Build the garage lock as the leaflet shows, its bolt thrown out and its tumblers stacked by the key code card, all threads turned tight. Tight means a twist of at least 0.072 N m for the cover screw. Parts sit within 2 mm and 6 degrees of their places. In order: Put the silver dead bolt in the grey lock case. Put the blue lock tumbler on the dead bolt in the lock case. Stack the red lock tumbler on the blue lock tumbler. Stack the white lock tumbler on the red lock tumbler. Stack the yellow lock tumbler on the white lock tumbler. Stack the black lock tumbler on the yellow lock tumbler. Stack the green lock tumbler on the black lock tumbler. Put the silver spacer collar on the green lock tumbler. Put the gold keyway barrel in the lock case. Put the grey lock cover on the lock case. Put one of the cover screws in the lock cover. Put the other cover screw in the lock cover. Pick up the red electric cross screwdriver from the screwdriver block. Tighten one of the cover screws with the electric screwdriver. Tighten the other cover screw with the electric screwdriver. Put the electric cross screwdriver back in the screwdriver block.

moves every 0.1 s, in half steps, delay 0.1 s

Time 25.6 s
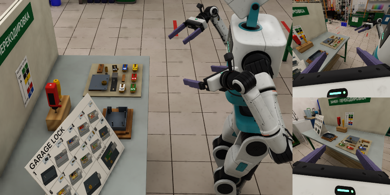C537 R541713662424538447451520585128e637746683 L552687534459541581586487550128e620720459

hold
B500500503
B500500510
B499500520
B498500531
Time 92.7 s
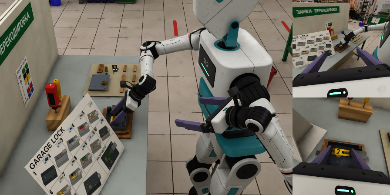C537 R458758549437578502503500600083e504707622 L535687475437541566567487573128e622720424

R500462504
R500450508500500500508
R501448526
R502456546
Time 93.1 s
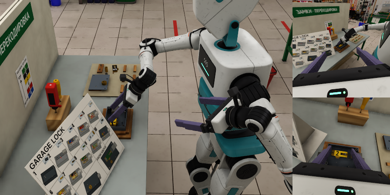C537 R458748551437578502503500600083e504703625 L535687475437541566567487573128e622720424

R500472572500498500500
R499490590
R501500600500498500500
R501504602500496500500
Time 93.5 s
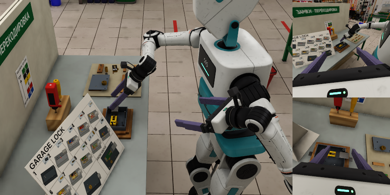C537 R458744570437578501501500600091e512700644 L535687475437541566567487573128e622720424

R499506602500496502500e569474596
R499506602502496502500
R499506604502496500500
R499506604500496500500
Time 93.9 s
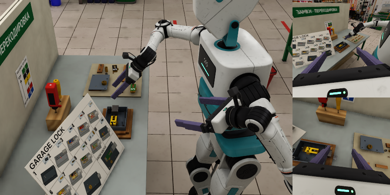C537 R458745593436577499498500600091e529694664 L535687475437541566567487573128e622720424

R499506602
R497504602500498500500
R495506604500496500500
R495506604500496502500
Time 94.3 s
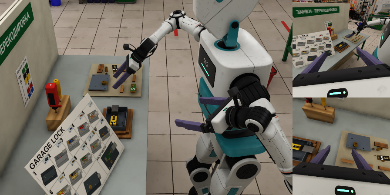C537 R458747616436577497495500600091e549686675 L535687475437541566567487573128e622720424

R495506602500496502500
R493504604
R491506604500498500500
R489506602500496500500
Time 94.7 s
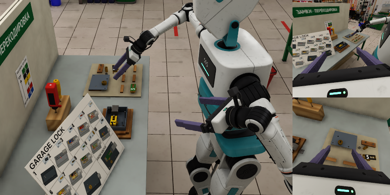C537 R456748638435576495493500600091e563678679 L535687475437541566567487573128e622720424

R489506602500496500500
R487504601500496502500e524492503
R485510597
R485514591502498500500
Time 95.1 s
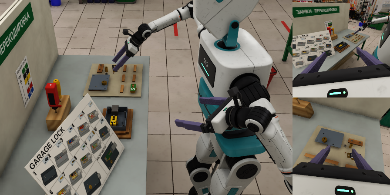C537 R454749661435575493490501599091e568676680 L535687475437541566567487573128e622720424

R488524576502498500500
R489528558
R492526538
R495520520
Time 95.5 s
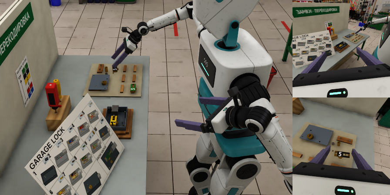C537 R451755674435575492489500599091e566677679 L535687475437541566567487573128e622720424

R500510508
hold
hold
hold
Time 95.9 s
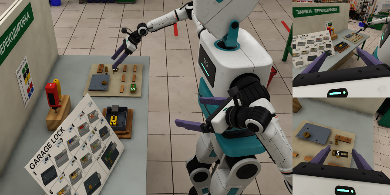C537 R451756675435575493489500599091e565677679 L535687475437541566567487573128e622720424

R500510500
R500518500
R498526500
R498528500
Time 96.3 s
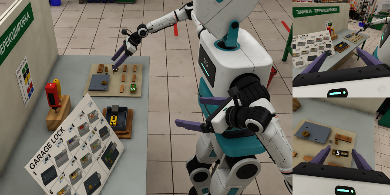C537 R451760675435575493489500599091e564678679 L535687475437541566567487573128e622720424

R500526498
R500518500
R500510500
R500506500
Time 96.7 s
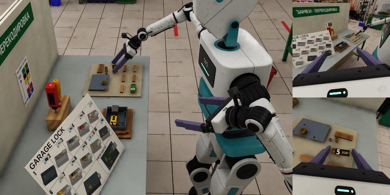C537 R451764675435575493489500599091e562679679 L535687475437541566567487573128e622720424

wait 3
R500502500500500500460
R500502500500500500460
R500502500500500498460
hold
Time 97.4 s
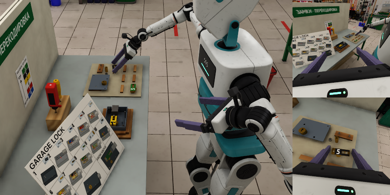C537 R451764675435576493489500599078e562679679 L535687475437541566567487573128e622720424

R500502500500500500460
R500502500500500502490
R500502500500500500490
R500502500500500500490
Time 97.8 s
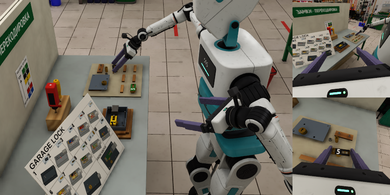C537 R451764675435576493489500599077e562679679 L535687475437541566567487573128e622720424

hold
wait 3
R500494500
R500484498
R501462488
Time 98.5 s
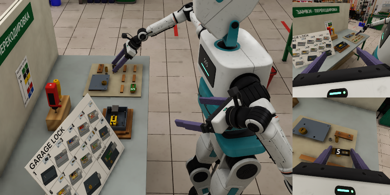C537 R451763675435576493489500599077e563679679 L535687475437541566567487573128e622720424

R505444476
R508440456
R511450434
R512470415500502500500
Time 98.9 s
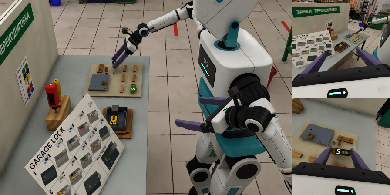C537 R453752667435575493489500599077e568675679 L535687475437541566567487573128e622720424

R515486403500504500500
R515496395498504500500
R513500393498504500500
R509500392
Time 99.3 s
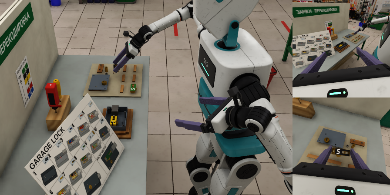C537 R456749646435575495492500600077e565677679 L535687475437541566567487573128e622720424

R509500392500504500500
R509500392
R505500392498504500500
R505500392498504500500e418540468
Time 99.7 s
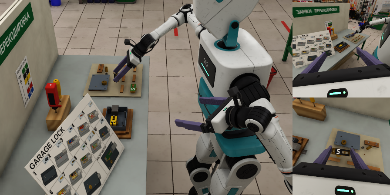C537 R458749619434575497495500600077e551685676 L535687475437541566567487573128e622720424

R506500390500504500500e410538459
R504500390500504500500
R503502392
R501500392500502500500
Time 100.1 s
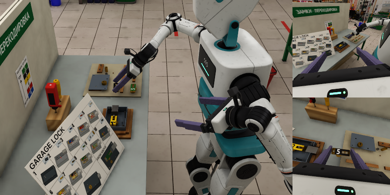C537 R459749598434575499498500600077e531695665 L535687475437541566567487573128e622720424

R501500392500504500500
R499500392500504500500e419532404
R499500392500504500500e427524398
R499500396e441522399
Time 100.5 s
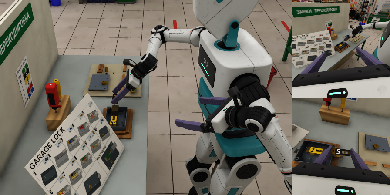C537 R458749574435576501501500600077e513702644 L535687475437541566567487573128e622720424

R501504400498502500500e455522402
R500506414498502502500e464508414
R499508432e471488432
R500506456e482486457
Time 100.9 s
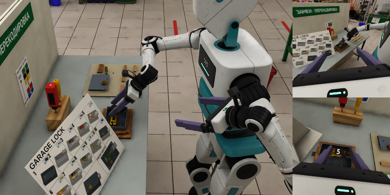C537 R458750553434575502503500600077e504704625 L535687475437541566567487573128e622720424

R501504476
hold
R500502498
hold
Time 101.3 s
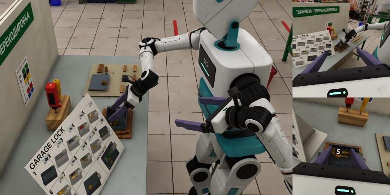C537 R458751549434575502503500600077e503703623 L535687475437541566567487573128e622720424

hold
hold
R500504500500502500500
R500508500
R500510500
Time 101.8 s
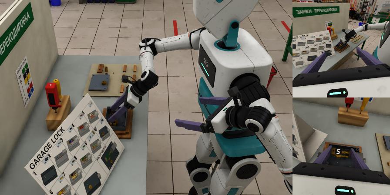C537 R458752549434575502504500600077e503704622 L535687475437541566567487573128e622720424

R500510500
R500510500
R500510500
R500510500
